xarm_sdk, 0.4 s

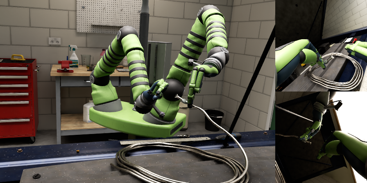R 551 369 171, 94 34 6, -22 46 86, 0, tips 17 34 146, 14 53 144, 7 36 68. L 545 482 166, 54 -8 -84, -84 -9 -54, 0, tips 14 -33 146, 14 -50 144, 7 -37 66. Camera 1301 707 368, -86 -47 -22, -49 87 5
right.set_servo_cartesian([551.3, 369.1, 171.0, 86.1, 30.3, 108.1])
right.set_gripper_position(0)
right.move_thumb(16.7, 34.3, 146.0)
right.move_index(14.4, 52.7, 144.4)
right.move_middle(6.9, 35.7, 67.5)
left.set_servo_cartesian([544.6, 481.8, 166.3, -147.4, -6.4, -88.3])
left.set_gripper_position(0)
left.move_thumb(14.4, -32.7, 146.0)
left.move_index(14.4, -49.6, 143.6)
left.move_middle(6.8, -36.5, 65.8)

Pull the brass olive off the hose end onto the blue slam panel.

right.set_servo_cartesian([568.3, 332.8, 163.5, 104.4, 26.1, 128.6])
right.move_thumb(15.8, 45.5, 145.1)
right.move_index(16.9, 38.2, 138.5)
right.move_middle(7.1, 36.2, 66.2)
left.set_servo_cartesian([544.4, 481.9, 166.4, -147.4, -6.3, -88.2])
left.set_gripper_position(3)
left.move_thumb(17.5, -67.3, 139.9)
left.move_index(20.3, -20.5, 127.6)
left.move_middle(7.2, -36.7, 65.4)
